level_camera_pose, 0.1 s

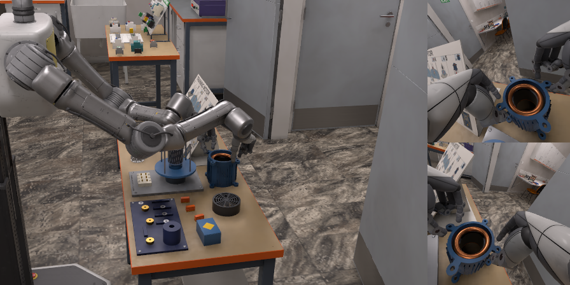R 117 838 1648, -21 97 14, 56 0 83, 18, tips 15 27 134, 17 75 135, 7 47 80, -11 43 71. L 12 838 1718, 20 97 -14, -56 0 -83, 18, tips 15 -27 134, 16 -74 135, 7 -47 80, -11 -43 71. Base. Camera 963, 2 43 90, 100 -4 0
R529709662479597514556500583018t500500500i500500500m500500500r500500500 L503710680520597486444500417018t500500500i500500500m500500500r500500500 B500500500

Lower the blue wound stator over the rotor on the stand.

R529714662480597514556500583018 L503714680520597486444500417018i501500500
